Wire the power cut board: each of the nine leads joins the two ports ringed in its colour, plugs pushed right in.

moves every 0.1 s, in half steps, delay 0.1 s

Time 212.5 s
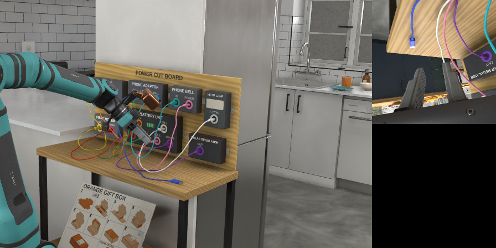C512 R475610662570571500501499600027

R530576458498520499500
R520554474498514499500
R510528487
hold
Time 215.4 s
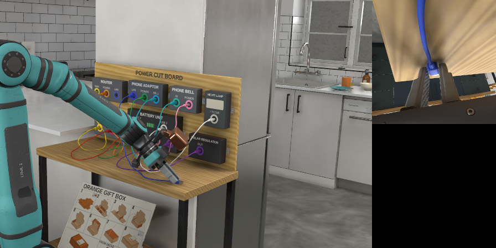C512 R498637651569571485522500598013

hold
hold
hold
R492482503500498500500
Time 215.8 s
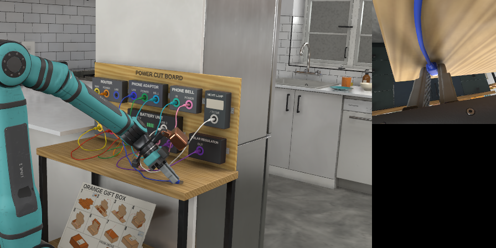C512 R498637651569571485522500598013

R482466506500496500500
R463444517501492498500
R445432527501488498500
R428426542501482498500
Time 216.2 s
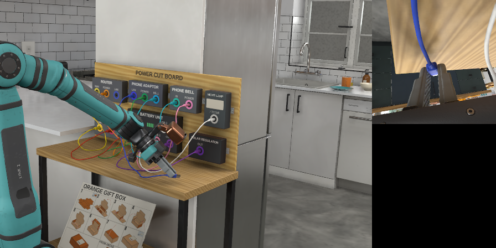C512 R493629654570570488518500598013

R417426548500480500500
R411430552500478500500
R409432553500476500500
R408436555500476500500
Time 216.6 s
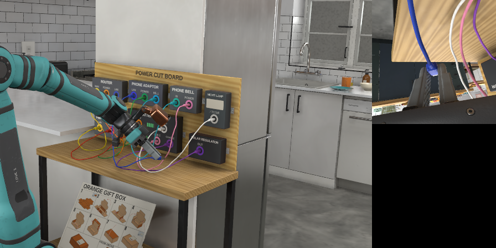C512 R477616663572569497504500600013

R407438557502474501500
R408438559502474501500
R408440559502474501500
R410440564500476500500
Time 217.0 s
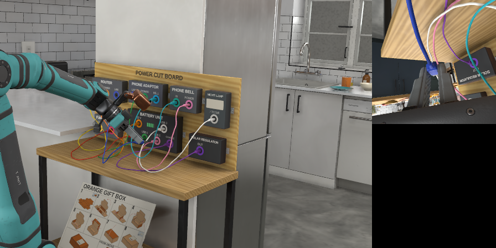C512 R460605674572569509488500599013

R411442567500474500500
R412442570500474500500
R414442572500474500500
R416444578502474501500
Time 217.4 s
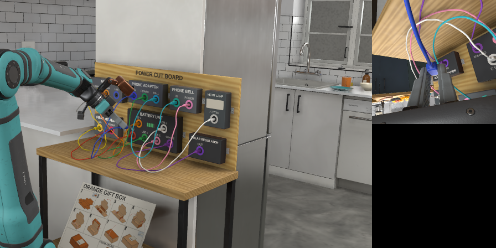C512 R444594687570569520472500596013

R420446582502474501500
R427454591502474501500
R435460599500474500500
R446470610499472502500
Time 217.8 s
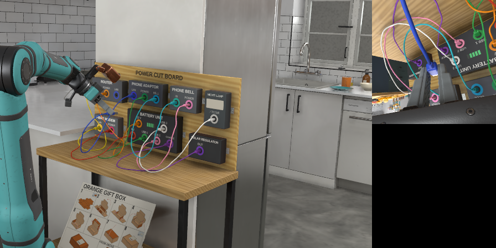C512 R431585703565569531457500590013

R455474613499472502500
R462480618502472501500
R465486620502474501500
R471490622502474501500
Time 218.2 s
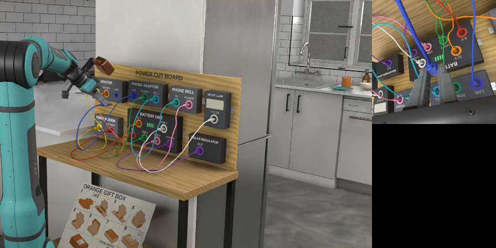C512 R423582725559570541442500582013

R475492622500474500500
R479494623500474500500
R482496622502474501500
R485498619501476503500
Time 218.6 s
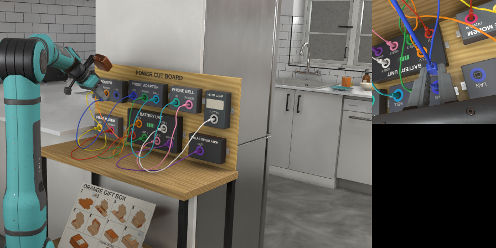C512 R419581747551570549430501571013

R487500609502478501500
R492500588502482501500
R494500560502486501500
R498496530
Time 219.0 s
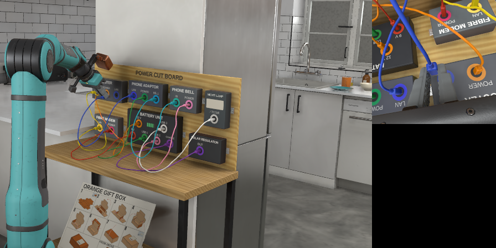C512 R417581765545571555422500563013

hold
hold
hold
hold
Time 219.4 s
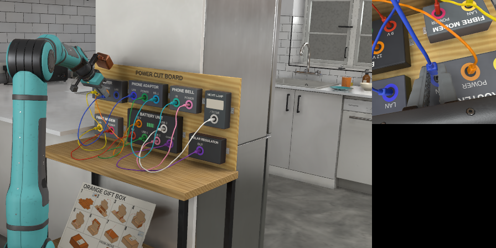C512 R417581766544570556421500562013

hold
R500498496
hold
hold
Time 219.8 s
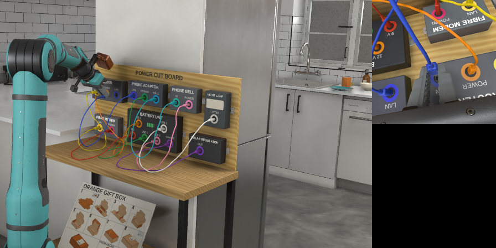C512 R417581766544570556421500562013

hold
hold
hold
hold
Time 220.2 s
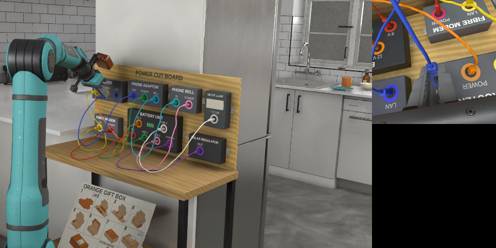C512 R417581766544570556421500562013

hold
hold
R511496509
R521496522
R529498534
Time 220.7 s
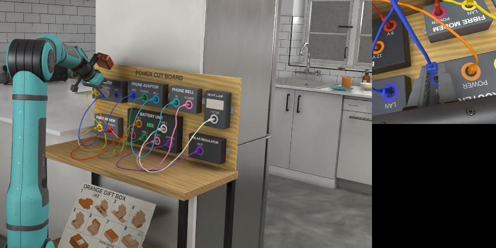C512 R418581768544571556421500562013

R528496536
R523494527501500498500
R518496520
R515496515
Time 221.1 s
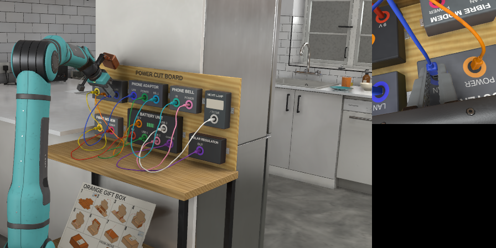C512 R423581774544570556421500562013

R515496515
R517500516500500500500
R515502515
R512504512
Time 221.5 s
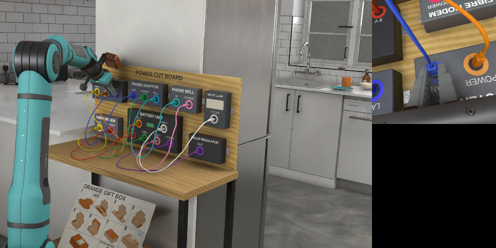C512 R425581777543571556421500561013

hold
hold
hold
hold
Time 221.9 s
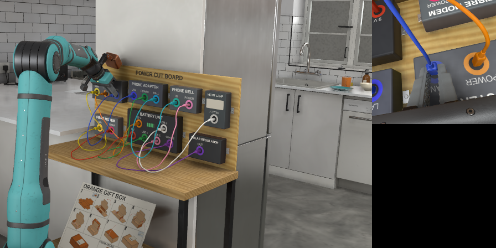C512 R425581777543571556421500561013

hold
hold
R506500502
R502498496501500498514
hold
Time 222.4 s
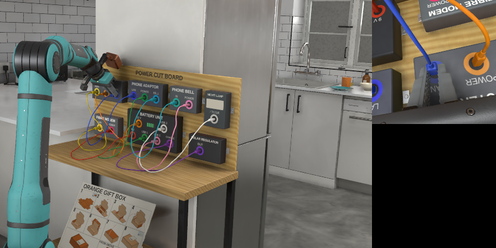C512 R425581777544571556421500562024

R500496496
hold
R496492494
R491486485
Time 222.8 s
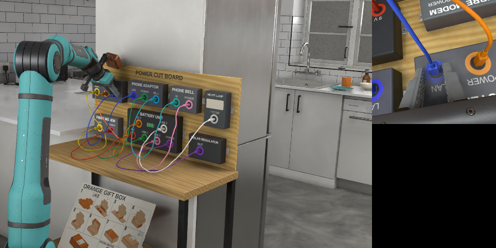C512 R425581776544570556421501562027

R483476473
R467456454
R453444437
R440438421
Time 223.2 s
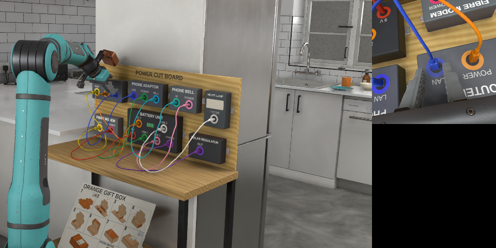C512 R420575770544570556421501562027

R435444412499500502500
R431458406497500503500
R428472403496500505500
R424490401494500504500
